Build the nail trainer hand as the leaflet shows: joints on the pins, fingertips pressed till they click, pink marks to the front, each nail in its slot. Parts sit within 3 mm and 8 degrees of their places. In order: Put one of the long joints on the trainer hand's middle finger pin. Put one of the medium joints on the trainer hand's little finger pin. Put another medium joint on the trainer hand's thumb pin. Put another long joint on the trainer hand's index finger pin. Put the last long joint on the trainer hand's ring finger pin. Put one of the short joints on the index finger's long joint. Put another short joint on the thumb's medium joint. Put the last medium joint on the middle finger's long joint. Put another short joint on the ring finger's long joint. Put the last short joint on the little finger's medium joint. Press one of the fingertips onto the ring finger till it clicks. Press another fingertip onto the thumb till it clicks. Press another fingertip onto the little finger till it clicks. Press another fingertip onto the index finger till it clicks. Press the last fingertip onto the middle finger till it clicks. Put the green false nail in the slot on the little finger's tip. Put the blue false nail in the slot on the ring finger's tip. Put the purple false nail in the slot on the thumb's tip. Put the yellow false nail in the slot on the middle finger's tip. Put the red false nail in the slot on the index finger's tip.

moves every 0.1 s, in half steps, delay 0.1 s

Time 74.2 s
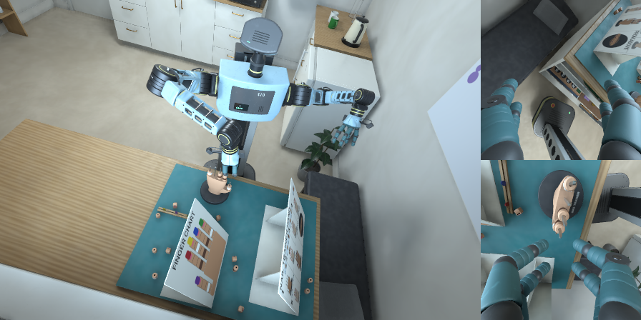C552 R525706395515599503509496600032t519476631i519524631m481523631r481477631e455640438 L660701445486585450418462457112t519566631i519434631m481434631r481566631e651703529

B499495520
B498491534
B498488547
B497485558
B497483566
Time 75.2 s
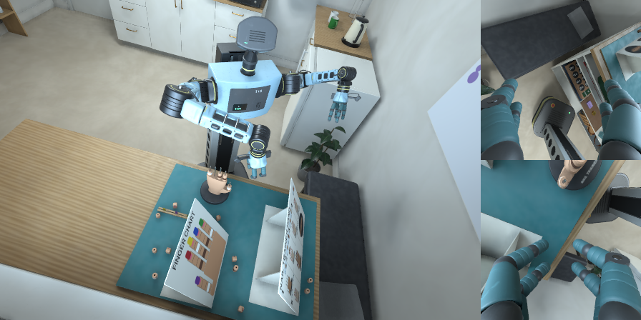C552 R552706396513599508473496596032t519476631i519524631m481523631r481477631e471640412 L661701490505585448438462431112t519566631i519434631m481434631r481566631e623703566

B498486556
B498489545
B498492531
B499495517
hold
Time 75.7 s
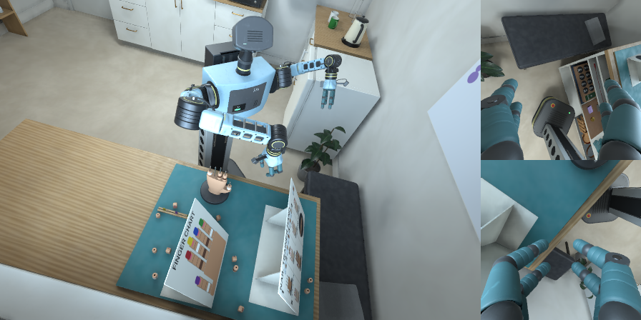C552 R566706400512599510456496590032t519476631i519524631m481523631r481477631e484640401 L655701514515585450452462421112t519566631i519434631m481434631r481566631e603703581

hold
hold
hold
hold
hold
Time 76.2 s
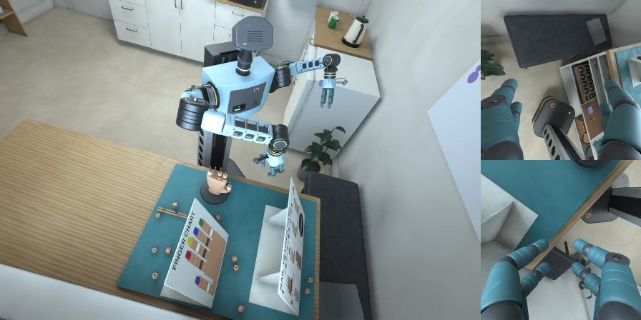C552 R567706401511599510455496589032t519476631i519524631m481523631r481477631e484640400 L655701515515585450453462420112t519566631i519434631m481434631r481566631e602703581

hold
hold
R490502481497494503500
R484506459496486507500
R473518425490474514500
R466530399487462519500
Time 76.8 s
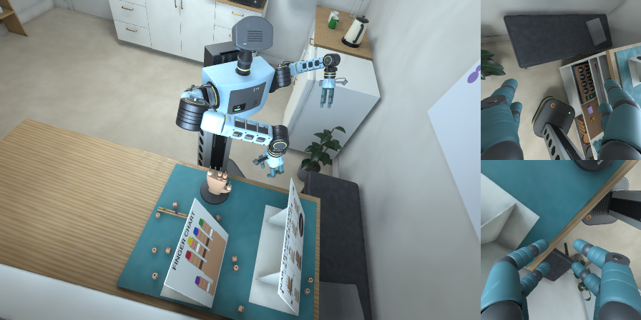C552 R565706398510599510452496588032t519476631i519524631m481523631r481477631e484641400 L655701515515585450453462420112t519566631i519434631m481434631r481566631e602703581

R460542379480452524500
R457548368475444527500
R455552365471440526500
R455552365467436523500
R455554365465434518500
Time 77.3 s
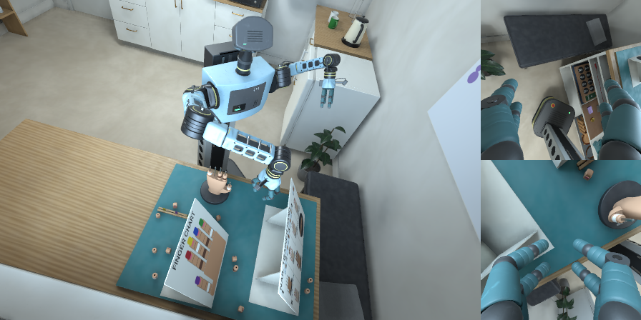C552 R558714373492600497426496567032t519476631i519524631m481523631r481477631e490647397 L655701515515585450453462420112t519566631i519434631m481434631r481566631e602703581

R457554366463434516500
R457556368464436512500e484540484
R460556370465438508500e473544483
R463550377468442502500e466554481
R465546384473450501500e468552486
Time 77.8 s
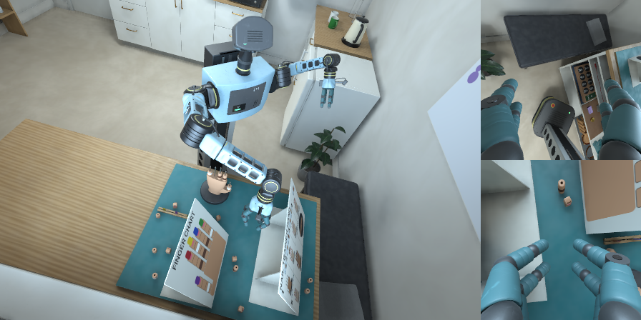C552 R549726344489595469404498527032t519476631i519524631m481523631r481477631e489654394 L655701515515585450453462420112t519566631i519434631m481434631r481566631e602703581

R459544383478458499500
R454544379482468498500
R452542385486480499500
R455540400
R465532425494496499500
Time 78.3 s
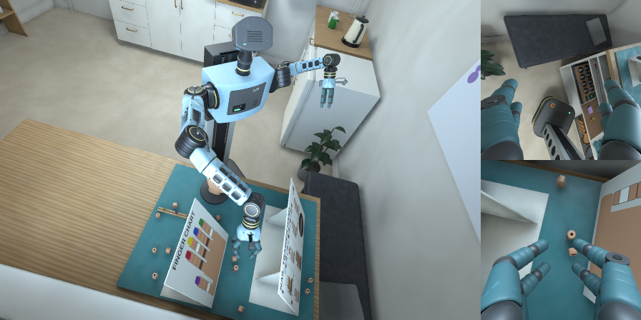C552 R542736319500589455400500499032t519476631i519524631m481523631r481477631e485666391 L655701515515585450453462420112t519566631i519434631m481434631r481566631e602703581

R474524446
R487512470
hold
R497502497
hold
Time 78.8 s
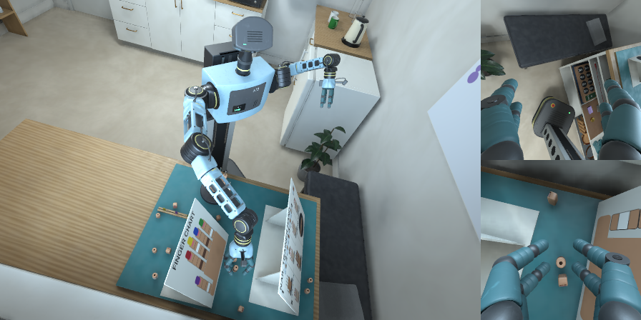C552 R537741308501588453400500497032t519476631i519524631m481523631r481477631e489673391 L655701515515585450453462420112t519566631i519434631m481434631r481566631e602703581

hold
R500518502
R502536500
R502546500
R502544500
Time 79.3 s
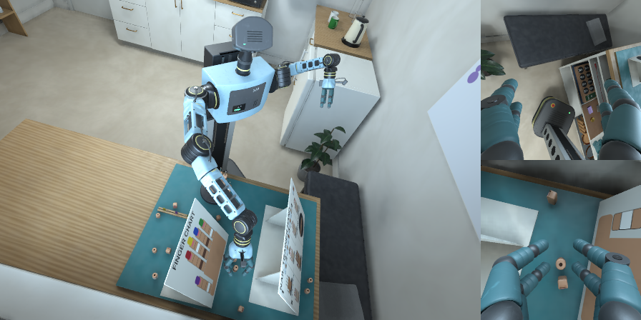C552 R537744307501588453400500497032t519476631i519524631m481523631r481477631e490674391 L655701515515585450453462420112t519566631i519434631m481434631r481566631e602703581

R500530502
hold
hold
hold
hold
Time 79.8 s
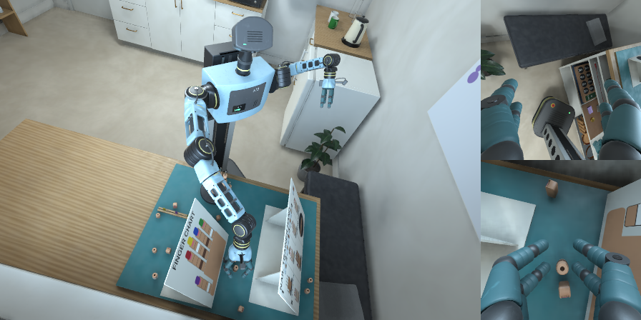C552 R537750307501588453400500497032t519476631i519524631m481523631r481477631e492678392 L655701515515585450453462420112t519566631i519434631m481434631r481566631e602703581

Rt500511500i500488500m500489500r500511500
hold
Rt500506500i500494500m500495500r500505500
Rt500503499i500494498m500494498r500506498
R498498501t500504498i500491496m500490496r500510496
Rt500505498i500490496m500489496r500511496
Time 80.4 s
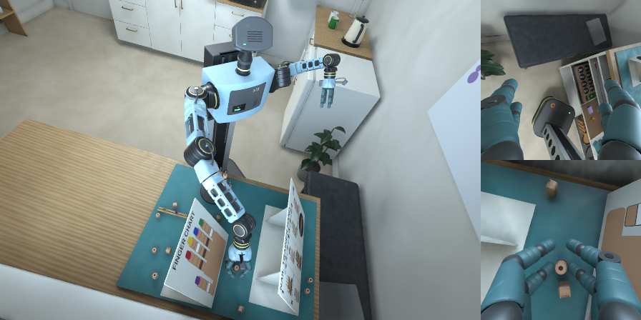C552 R537750307501588453400500497013t519485631i519515631m481516631r481484631e492678392 L655701515515585450453462420112t519566631i519434631m481434631r481566631e602703581

Rt500505498i500491497m500488496r500512496
Rt500503499i500495498m500489496r500511496
Ri500498499
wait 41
R498488501
R497466503500498500500
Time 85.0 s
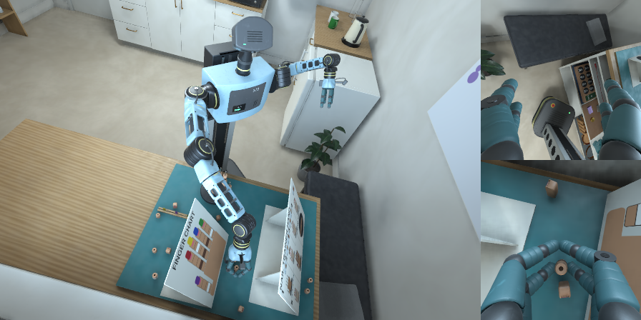C552 R537750307501588453400500497000t519491628i519505627m481515631r481486630e492678392 L655701515515585450453462420112t519566631i519434631m481434631r481566631e602703581

R495436505500504500500
R492402508500512502500
R484382523501530502500
R472372545503548505500
R460376568502566507500e479416511
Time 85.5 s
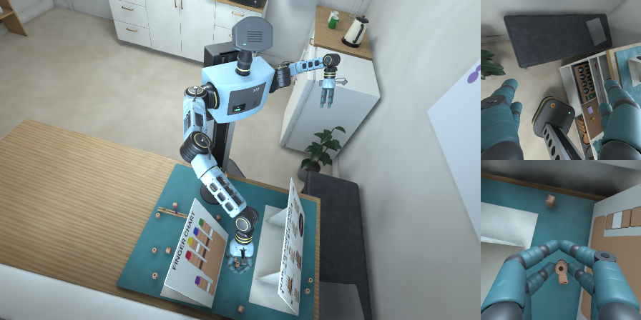C552 R536736309498588453400499503000t519491628i519505627m481515631r481486630e488670391 L655701515515585450453462420112t519566631i519434631m481434631r481566631e602703581

R449384590502576507500e474416514
R444396608504584507500
R441406619505588505500
R443416628505592505500
R446426635505592505500
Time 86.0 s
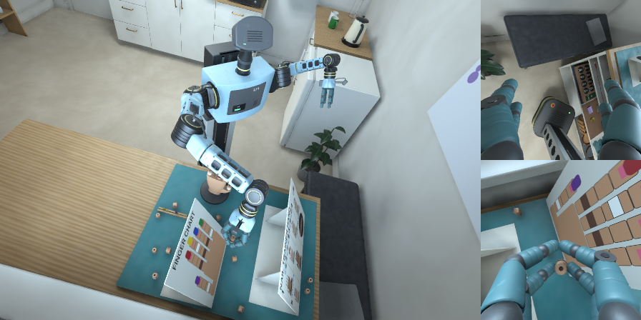C552 R526712327473588462415496553000t519491628i519505627m481515631r481486630e481653394 L655701515515585450453462420112t519566631i519434631m481434631r481566631e602703581

R448438642505592503500
R451448648503592503500e460466519
R451458653501590502500e453470521
R455468656500588502500
R458476659500584502500
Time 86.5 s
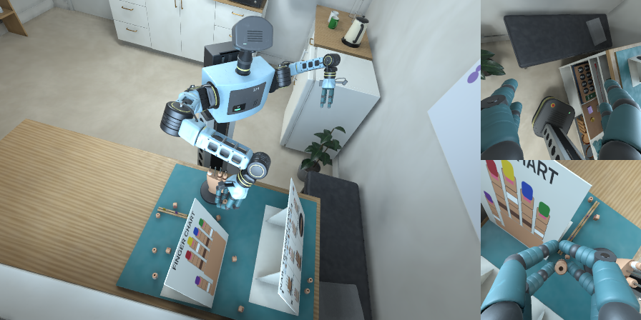C552 R516700357456589487465496594000t519491628i519505627m481515631r481486630e471645399 L655701515515585450453462420112t519566631i519434631m481434631r481566631e602703581

R461482657498580501500
R465488648500572502500
R469494632500562502500e451496521
R477498608501548502500
R484502581501534502500
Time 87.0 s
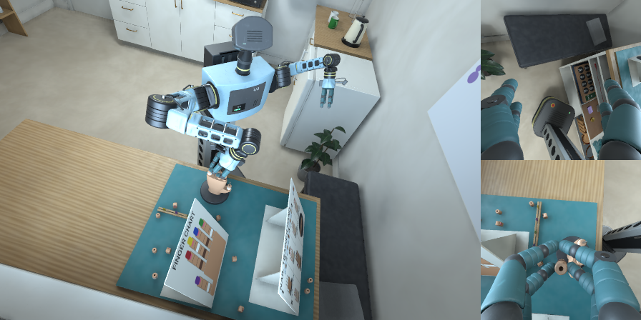C552 R508696389455589508518500598000t519491628i519505627m481515631r481486630e459643403 L655701515515585450453462420112t519566631i519434631m481434631r481566631e602703581

R489502553501522502500
hold
hold
hold
hold
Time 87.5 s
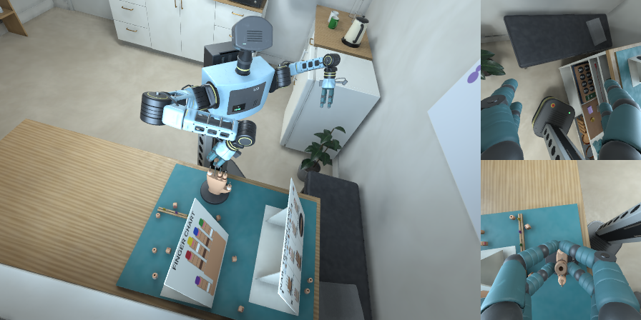C552 R506696400456588515534501594000t519491628i519505627m481515631r481486630e455643405 L655701515515585450453462420112t519566631i519434631m481434631r481566631e602703581

hold
hold
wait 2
R497506503498500501500
R497514505497500503500
R497520505497500503500
